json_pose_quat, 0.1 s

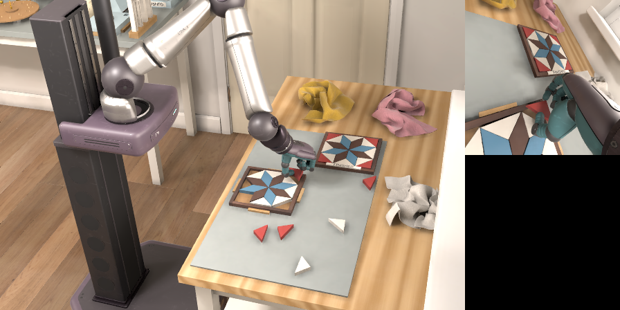R 530 72 28, 0 0 -100, 71 71 0, 15, tips 17 25 107, 18 66 108, 6 44 68, -10 41 61, -22 40 55. Base. Camera 891 -1338 1123, -30 76 -57, 94 32 -7
{"arm": {"position": [0.530, 0.072, 0.028], "rotation": [0.000, 0.382, 0.924, 0.000], "gripper": 0.015, "thumb": [0.017, 0.025, 0.107], "index": [0.018, 0.066, 0.108], "middle": [0.006, 0.044, 0.068], "ring": [-0.010, 0.041, 0.061], "little": [-0.022, 0.040, 0.055]}, "base": [0.000, 0.000, 0.000]}

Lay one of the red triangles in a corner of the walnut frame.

{"arm": {"position": [0.529, 0.071, 0.021], "rotation": [-0.004, 0.361, 0.933, -0.001], "gripper": 0.012, "thumb": [0.017, 0.026, 0.106], "index": [0.018, 0.063, 0.107], "little": [-0.021, 0.040, 0.055]}}
